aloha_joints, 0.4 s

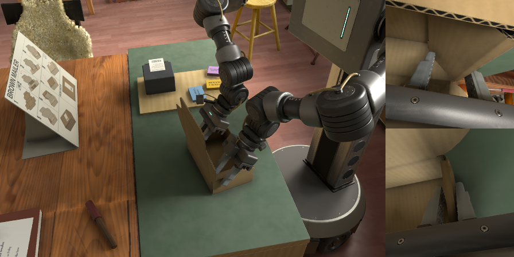R joints 87 -6 -120 87 -64 -39 7, 570 -4 793, 62 -2 -78, -4 -100 0, 18. L joints 87 25 -117 106 -55 -48 -20, 583 184 811, 65 2 -76, 5 100 7, 45. Torso joints 688. Base. Camera 925 799 1670, -28 -67 -69, -91 42 -4
[1.525, 0.436, -2.042, 1.846, -0.956, -0.841, -0.348, 0.41, 1.521, -0.101, -2.098, 1.524, -1.123, -0.679, 0.128, 0.17, 0.688, 0.000, 0.000, 0.000]

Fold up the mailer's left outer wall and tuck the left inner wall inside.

[1.514, 0.390, -2.074, 1.803, -1.036, -0.864, -0.323, 0.22, 1.507, -0.113, -2.114, 1.507, -1.120, -0.709, 0.138, 0.16, 0.687, 0.000, 0.000, 0.000]
